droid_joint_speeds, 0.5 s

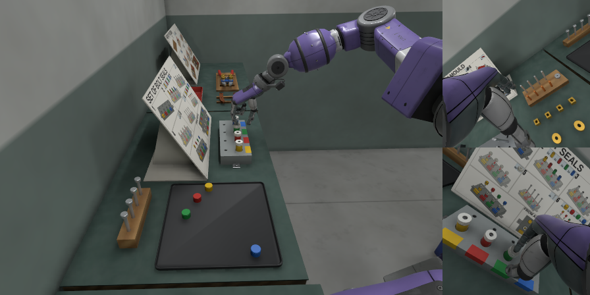R joints 46 107 -39 96 113 -26 -12, 454 -533 77, 3 -1 -100, 100 1 3, 16, tips 15 24 124, 15 67 124, 6 43 74, -10 40 66. L joints 135 76 -75 136 79 -88 60, 428 239 232, 0 0 -100, -100 0 0, 96, tips 15 12 123, 21 -106 124, 4 -106 125, -13 -107 122. Torso joints 345. Base. Camera 528 326 516, 0 -84 -54, -100 1 -1

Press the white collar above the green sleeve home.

[-0.19, 0.26, 0.16, 0.30, -0.10, 0.13, 0.37, 0.81, 0.000, 0.000, 0.000, 0.000, 0.003, 0.001, 0.000, 0.000, 0.000, 0.000, 0.000, 0.000, 0.00, 0.02, 0.00, 0.01, 0.00, 0.01, 0.00, 0.00, 0.000, 0.000, 0.000, 0.000, 0.000, 0.000, 0.000, 0.000, 0.000, 0.000, 0.000, 0.000, 0.002, 0.000, 0.000, 0.000]
